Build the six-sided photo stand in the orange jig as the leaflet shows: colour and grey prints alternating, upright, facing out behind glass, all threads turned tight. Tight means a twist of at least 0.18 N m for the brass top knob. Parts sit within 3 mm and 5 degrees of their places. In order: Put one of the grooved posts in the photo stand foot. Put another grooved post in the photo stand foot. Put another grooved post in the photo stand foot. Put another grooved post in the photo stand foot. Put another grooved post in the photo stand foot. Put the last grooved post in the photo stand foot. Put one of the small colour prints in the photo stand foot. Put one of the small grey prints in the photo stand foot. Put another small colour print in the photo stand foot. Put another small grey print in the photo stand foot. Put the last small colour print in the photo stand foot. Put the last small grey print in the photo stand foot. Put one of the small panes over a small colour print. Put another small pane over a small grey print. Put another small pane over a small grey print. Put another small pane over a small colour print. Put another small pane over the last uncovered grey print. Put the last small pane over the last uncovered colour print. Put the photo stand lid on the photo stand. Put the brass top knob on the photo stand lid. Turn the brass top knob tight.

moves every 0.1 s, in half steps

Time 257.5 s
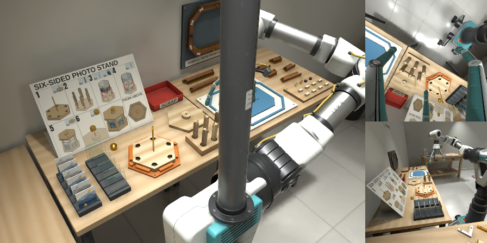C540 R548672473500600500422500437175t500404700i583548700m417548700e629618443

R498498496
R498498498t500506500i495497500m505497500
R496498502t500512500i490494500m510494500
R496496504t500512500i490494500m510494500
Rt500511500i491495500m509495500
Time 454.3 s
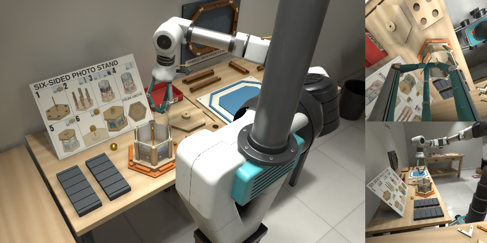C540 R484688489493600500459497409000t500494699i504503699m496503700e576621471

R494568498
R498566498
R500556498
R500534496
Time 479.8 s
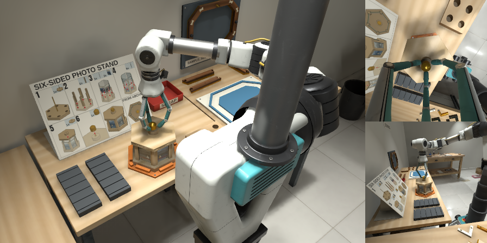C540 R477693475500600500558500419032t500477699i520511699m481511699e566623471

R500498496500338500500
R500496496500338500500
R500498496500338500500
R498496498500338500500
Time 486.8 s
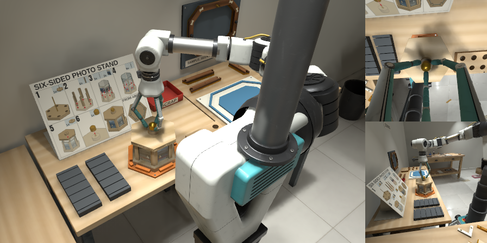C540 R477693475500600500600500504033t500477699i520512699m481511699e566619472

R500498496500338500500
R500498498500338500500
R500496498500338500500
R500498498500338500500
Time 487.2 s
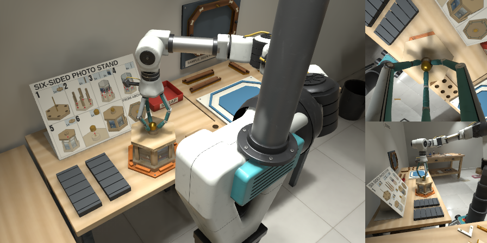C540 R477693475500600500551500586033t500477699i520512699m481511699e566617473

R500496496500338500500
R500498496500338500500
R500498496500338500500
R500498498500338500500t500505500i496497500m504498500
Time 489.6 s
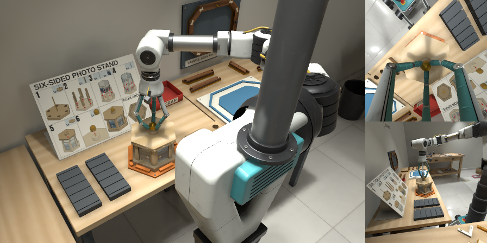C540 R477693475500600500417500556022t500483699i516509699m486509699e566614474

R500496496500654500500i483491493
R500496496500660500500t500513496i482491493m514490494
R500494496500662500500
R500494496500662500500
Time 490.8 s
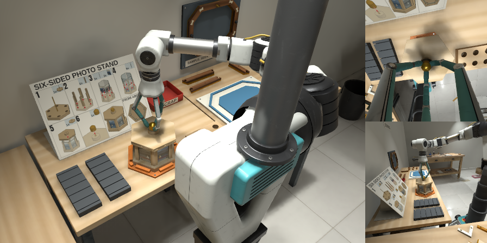C540 R477693475500600500598500482022t500483699i515509699m485509699e566620472

R500496496500662500500
R500496496500662500500
R500494496500662500500
R500494496500662500500
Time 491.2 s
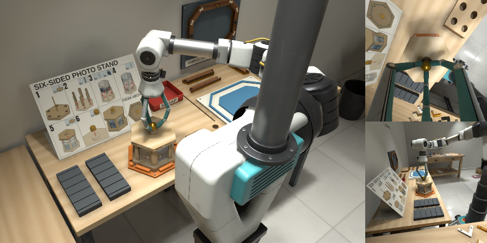C540 R477693475500600500549500413022t500483699i515509699m485509699e566623472

R500494496500664500500
R500494496500664498500
R500494496500664500500i482491493m514489494e500512496
R500494496500662500500
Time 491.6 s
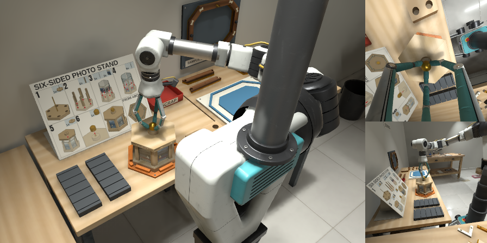C540 R477693475500600500463500407022t500483699i515509699m485509699e566626471

R500494496500662500500
R500496496500660500500
R500494496500652500500
R500494496500610500500
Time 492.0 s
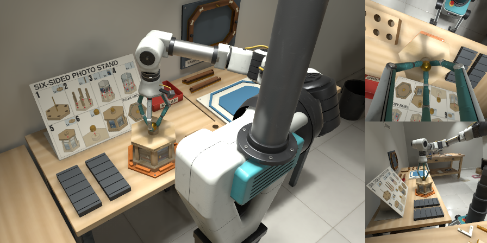C540 R477693475500600500410500457022t500483699i515509699m485508699e566628470

R500492496500564500500t500509497i487493495m511493496
R500494496t500503499i496498499m504497499
R500494496500500500500t500499500i501500500m499500500
R500496496500454500500t500499500i501501500m499500500
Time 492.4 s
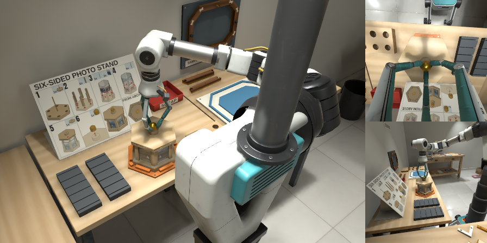C540 R477693475500600500402500482025t500481699i516510700m483509700e566629469

R500496498500404500500t500498500i502501500m499501500
R500496498500366500500t500498500i502501500m499501500
R500498498500348500500t500498500
R500498496500340500500i502501500m498501500
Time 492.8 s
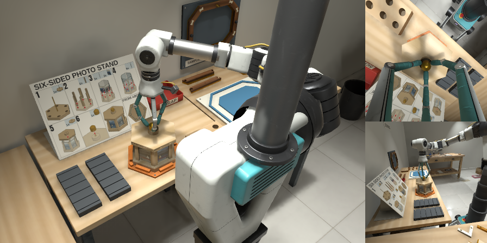C540 R477693475500600500428500431029t500479699i518511700m482510700e566627470

R500498498502338500500t500499500
R500498498502338500500i501500500
R500498496500338500500t500499500m499501500
R500498496500338500500
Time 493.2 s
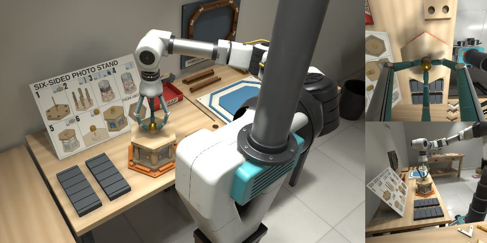C540 R477693475500600500518500402032t500478699i519512700m480511700e566624471

R500498496500338500500
R500498498500338500500
R500496498500338500500
R500498498500338500500
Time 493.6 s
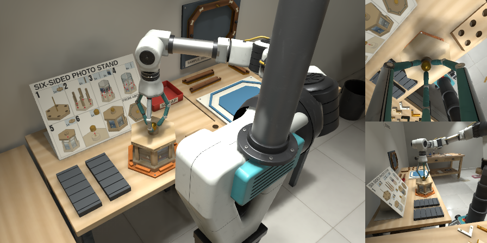C540 R477693475500600500587500451033t500477699i519512700m480512700e566621472

R500498498500338500500
R500498496500338500500
R500498496500338500500
R500496496500338500500
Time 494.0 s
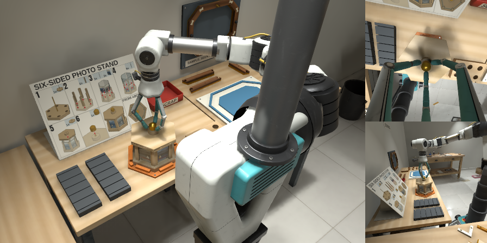C540 R477693475500600500597500526033t500477699i519512700m480512700e566619472

R500496498500338500500
R500496498500338500500
R500498496500338500500
R500498496500338500500
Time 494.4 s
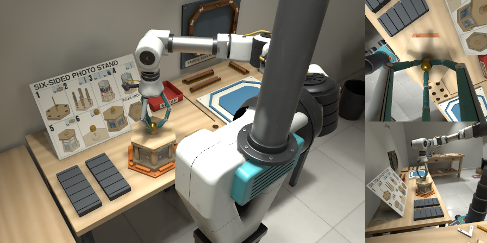C540 R477693475500600500531500595033t500477699i519512700m480512700e566617473

R500498496500338500500
R500498496500338500500
R500498498500338500500t500502501i498498500m503498500
R500496498500338500500t500504501i496497500m505497500
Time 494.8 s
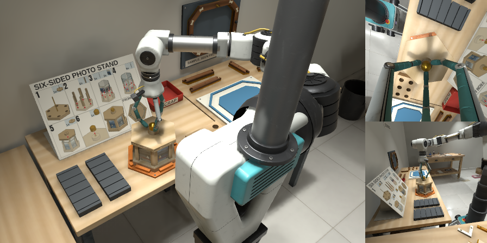C540 R477693475500600500456500590032t500478699i519511700m481511700e566615473

R500496498500346500500t500505500i496497500m505497500
R500498498500388500500t500506500i496498500m505497500
R500498496500436500500t500504499i496497499m505498499
Rt500508497i490493496m511495496
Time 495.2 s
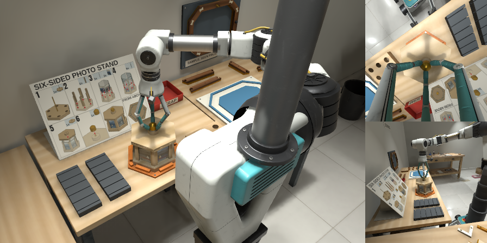C540 R477693475500600500409500541024t500482700i516510700m484508700e566614474

Rt500513495i484489493m518492493
Rt500514495i483488493m519491492
hold
hold
R500496498500548500500e500494502
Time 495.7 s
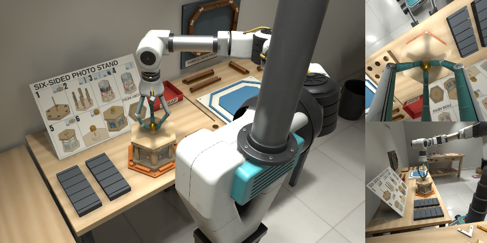C540 R477693475500600500408500540022t500483699i515509699m485508700e566614474

R500496498500598500500m519492493
R500496498500638500500
R498496496500654500500
R498496496500660500500i482491493m517490493
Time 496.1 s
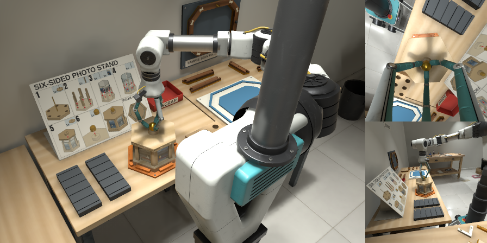C540 R477693475500600500446500584022t500483699i516508699m486509699e566614474

R498496496500662500500
R500496498500662500500
R500496498500662500500
R500496498500662500500
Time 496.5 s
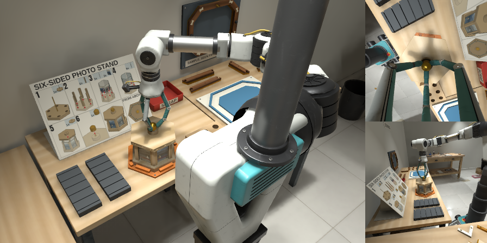C540 R477693475500600500541500591022t500483699i516508699m486509699e566616473

R500496498500664500500
R500496498500664500500i481491493m517489493
R500496498500662500500
R500496498500662500500
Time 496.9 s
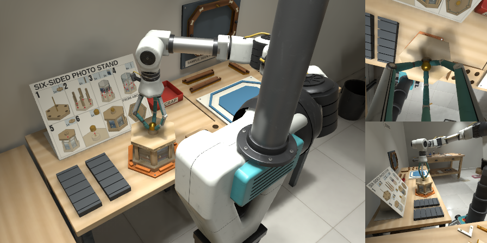C540 R477693475500600500596500526022t500483699i515509699m485508699e566619473

R500496498500662500500
R500496498500662498500
R500496498500662498500
R500496498500664498500
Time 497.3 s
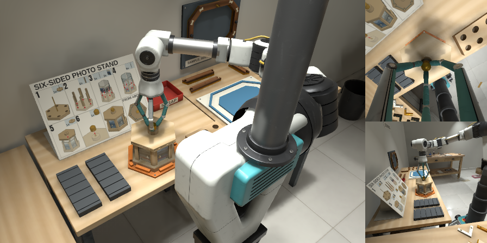C540 R477693475500600500582500442022t500483699i515509699m485508699e566621472

R500496496502664500500
R502496496502664500500
R502496496502662500500
R502496496500662500500
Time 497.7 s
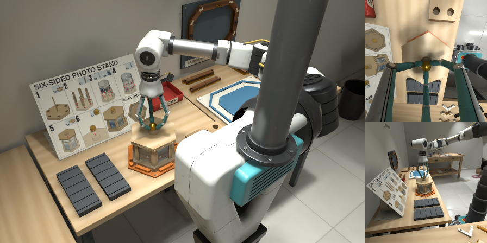C540 R477693475500600500518500402022t500483699i515509699m485508699e566624471

R500496498500662500500
R500496496500662500500
R500496496500662500500
R500496496500660500500e502514494
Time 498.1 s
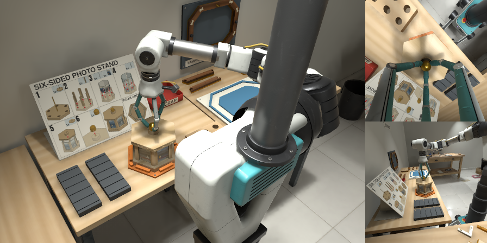C540 R477693475500600500427500431022t500483699i515509699m485508699e566627470

R500496496500652500500
R500494496500610500500
R500494496500564500500t500509497i486493495m514493495
Rt500503499i495498498m505498498
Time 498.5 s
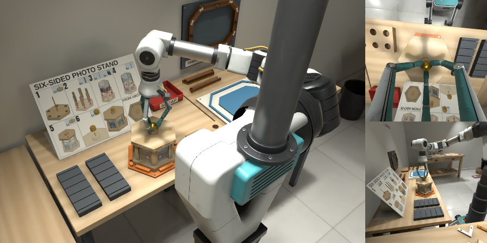C540 R477693475500600500402500482022t500483699i516509699m485509700e566629470

R500496496500500500500t500499500i501500500m499500500
R500496496500454500500t500499500i501501500m499500500
R500496496500404500500t500498500i501501500m499500500
R500496496502366500500t500498500i502501500m499501500
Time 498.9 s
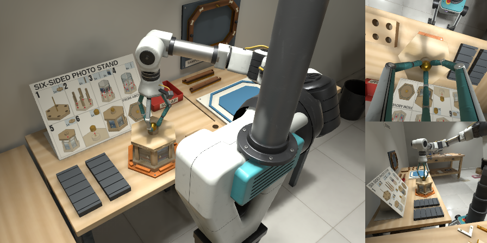C540 R477693475500600500410500456027t500480699i517510700m483509700e566628470

R500498496502348500500t500497500i503501500m498502500
R500498498500342500500t500498500i502501500
R500498498500340500500m498501500
R500498498500338500500
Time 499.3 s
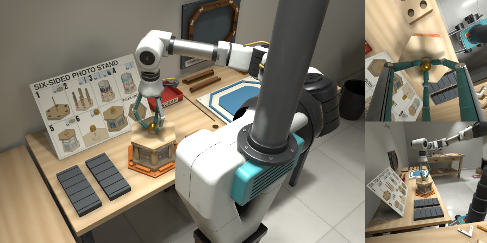C540 R477693475500600500474500403032t500478699i519511700m481511700e566625471

R500498498500338500500
R500498496500338500500
R500498498500338500500
R500496496500338500500
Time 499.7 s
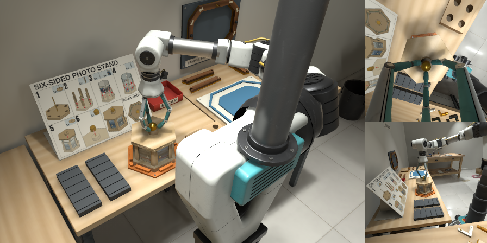C540 R477693475500600500549500413032t500478699i519511700m480511700e566623472

R500496498500338500500
R500498496500338500500
R500498498500338500500
R500498496500338500500
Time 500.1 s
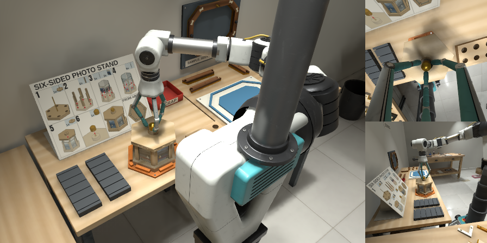C540 R477693475501600500600499493032t500478699i519511700m480511700e566620472

R500498496500338500500
R500496496500338502500
R500496498500338502500
R500496498500338500500
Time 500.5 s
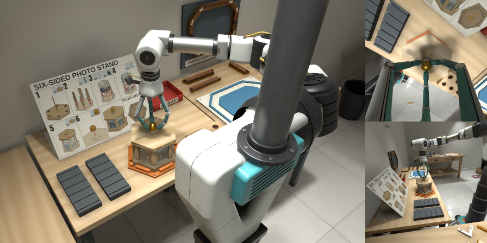C540 R477693475500600500577500564032t500478699i519511700m480511700e566618473

R500498498500338500500
R500498496500338500500
R500498496500338500500
R500498496500338500500
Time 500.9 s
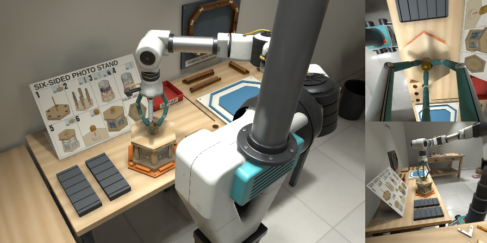C540 R477693475500600500499500600032t500478699i519511700m480511700e566616473

R500498498500338500500t500502500i497498500m503498500
R500496498500338500500t500505500i496497500m505497500
R500498498500346500500i496497500m505497500e502482504
R500496496500386500500t500505500i495497500m505497500
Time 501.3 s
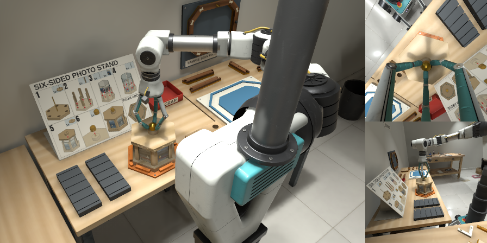C540 R477693475500600500423500563025t500481700i517510700m483509700e566614474

Rt500503499i496497498m505498498
Rt500507497i490493496m513495495
R500498498t500513495i484490493m519492492
Rt500513495i483489493m520491492
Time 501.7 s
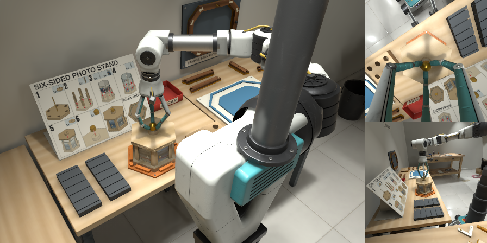C540 R477693475500600500408500539022t500483699i515509699m485508699e566613474

Rm519491493
Rt500512496
hold
R500496496500526500500t500519494i475485489m526486489
R500496496500572500500t500523492i470482486m531484486
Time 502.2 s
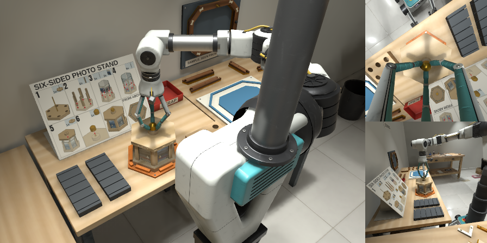C540 R477693475500600500410500545022t500483698i516508699m486508699e566613474

R500496496500618500500
R498494496500646500500i469483485m530482485
R498494496500656500500i468484485
R498494496500660500500
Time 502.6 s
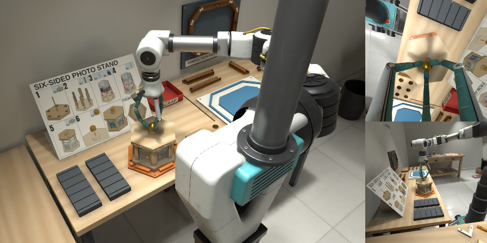C540 R477693475500600500466500594021t500483698i516508699m486509699e566614474

R500496496500662500500
R500494498500662500500
R500494498500648500500
R500494498500622498500
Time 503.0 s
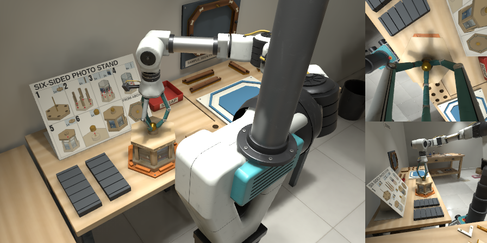C540 R477693475500600500548500588021t500483698i516508699m486509699e566617473

R500494498500596500500
R500496498502580500500
R500494498502574500500
R500494498500572500500i468485486m529481486
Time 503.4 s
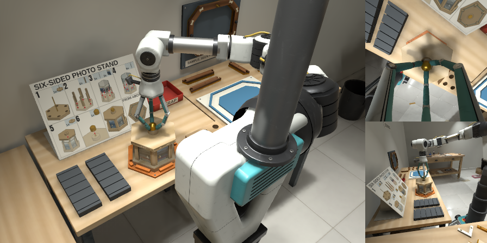C540 R477693475500600500582500558021t500483698i516508699m486508699e566618473

R500494498500570500500
R500496498500570500500
R500496496500570500500
R500496496500570500500
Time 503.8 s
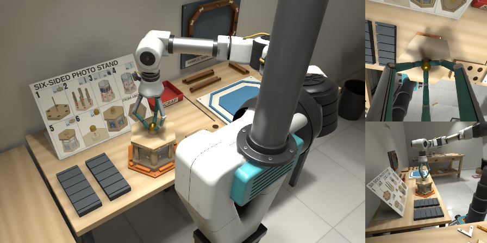C540 R477694475500600500596500528021t500483698i515508699m485508699e566619473

R500494498500570500500
R500494498500570500500
R500494498500570500500
R500494496500570500500
